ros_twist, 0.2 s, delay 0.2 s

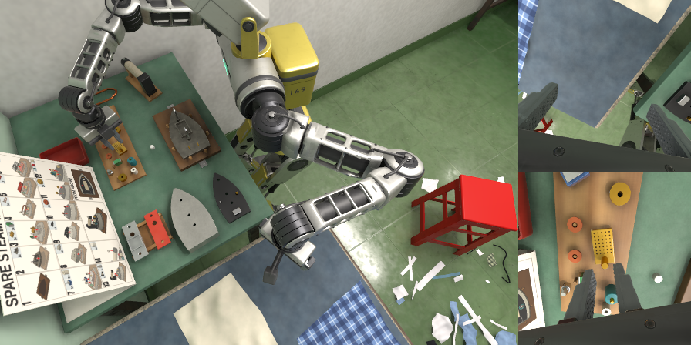R 502 5 70, 0 0 -100, -84 -55 0, 23. L 90 479 147, 0 0 -100, 57 -82 0, 110. Base. Camera 174 597 863, -10 -42 -90, -96 26 -1

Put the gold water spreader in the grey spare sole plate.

right_twist: {linear: {x: -0.001, y: -0.001, z: -0.046}, angular: {x: 0.00, y: 0.00, z: 0.00}}
right_gripper: {position: 0.023}
left_twist: {linear: {x: 0.000, y: 0.000, z: 0.000}, angular: {x: 0.00, y: 0.00, z: 0.00}}
left_gripper: {position: 0.110}
cmd_vel: {linear: {x: 0.000, y: 0.000}, angular: {z: 0.00}}
